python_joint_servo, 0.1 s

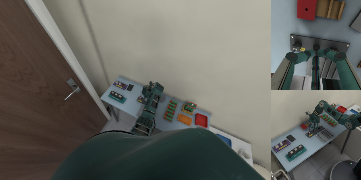R joints 58 27 72 36 -81 117, 390 -374 64, 0 0 -100, -99 -10 0, 9, tips 0 -12 152, 12 7 152, -11 7 153. Torso joints 720. Base. Head -35 55. Camera 89 -42 824, 47 -33 -82, -57 -82 0
arm.servo_j([1.008, 0.473, 1.263, 0.620, -1.415, 2.036])
arm.gripper.move(0.009)
arm.move_thumb(0.000, -0.012, 0.152)
arm.move_index(0.012, 0.007, 0.152)
arm.move_middle(-0.011, 0.007, 0.153)
torso.move(0.720)
base.move(0.000, 0.000, 0.000)
head.move(-0.610, 0.960)

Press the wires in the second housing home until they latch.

arm.gripper.move(0.016)
arm.move_thumb(0.000, -0.015, 0.152)
arm.move_index(0.015, 0.008, 0.152)
arm.move_middle(-0.015, 0.008, 0.153)
